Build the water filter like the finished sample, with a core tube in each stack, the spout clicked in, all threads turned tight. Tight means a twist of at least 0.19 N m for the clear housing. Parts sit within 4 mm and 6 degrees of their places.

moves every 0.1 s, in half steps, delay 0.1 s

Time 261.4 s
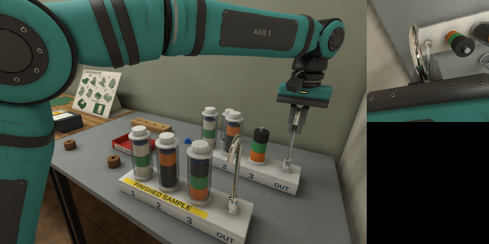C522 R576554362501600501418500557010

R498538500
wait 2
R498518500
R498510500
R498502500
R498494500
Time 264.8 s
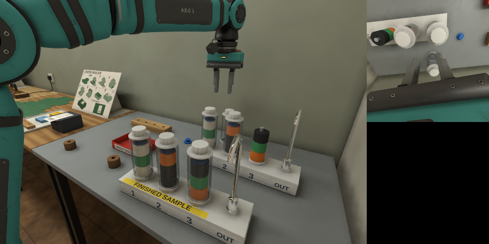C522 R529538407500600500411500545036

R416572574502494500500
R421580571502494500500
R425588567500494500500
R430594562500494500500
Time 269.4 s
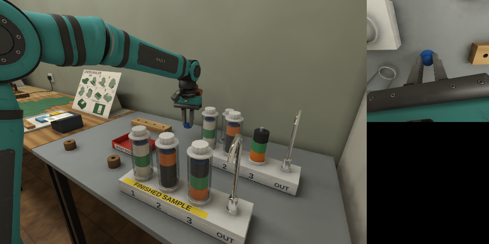C522 R504572431500600500407500538021

R527378468500486500500
R543388454500480500500
R554400445498476500500
R565414432498472500500
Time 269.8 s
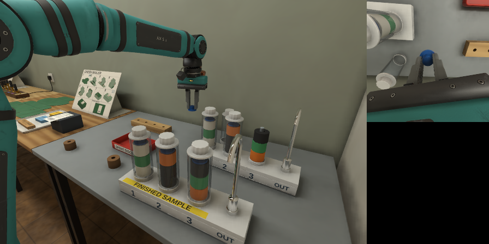C522 R510552424500600501404500528021

R574428425498468500500
R580444417500464500500
R585456412500462500500
R587470410500460500500
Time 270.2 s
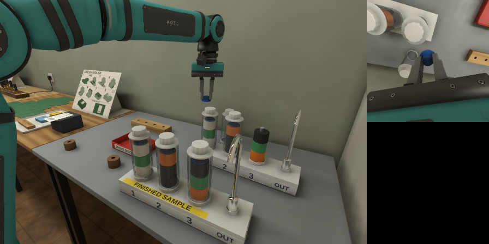C522 R524541411500600501400500507021

R587480408498460500500
R589492408498460498500
R589500408498460498500
R589510408500460498500
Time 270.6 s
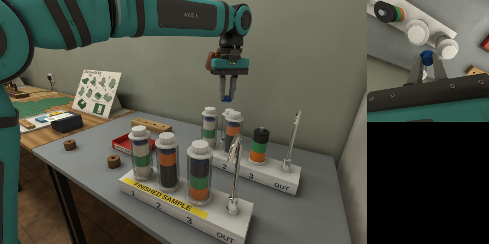C522 R540540395500600500402500483021

R587518410500460500500
R583530414500462500500
R576540421498466500500
R556550441498474498500
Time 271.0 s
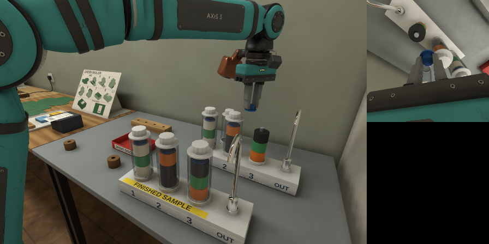C522 R555544380499600501408500460021

R534552463498484498500
R511536485
hold
hold
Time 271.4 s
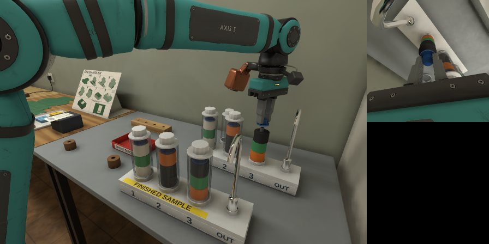C522 R559552375500600500411500454021

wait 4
R496496498
hold
hold
R498508500
R498520500
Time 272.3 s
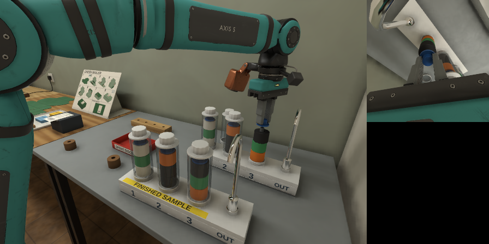C522 R559552375500600500411500454021

R496528500
R496526498
R496516498
hold
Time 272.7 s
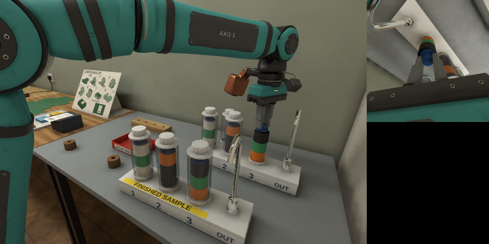C522 R559556375500600500411500454021

R498500500
hold
hold
R498500500500500500515
